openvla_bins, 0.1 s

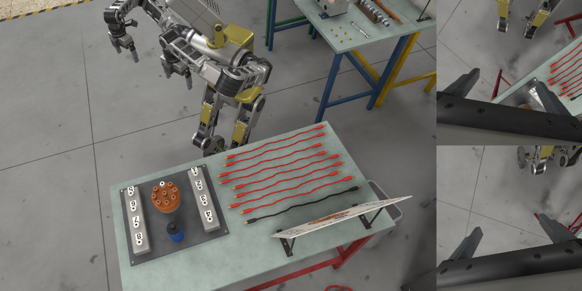R -433 -431 1509, 7 55 83, 79 48 -38, 110. L -165 -272 1330, 7 56 83, 79 47 -38, 110. Base. Camera 1275, -7 -56 -83

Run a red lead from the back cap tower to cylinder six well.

128 128 128 128 128 128 255 128 128 128 128 128 128 255 138 128 139
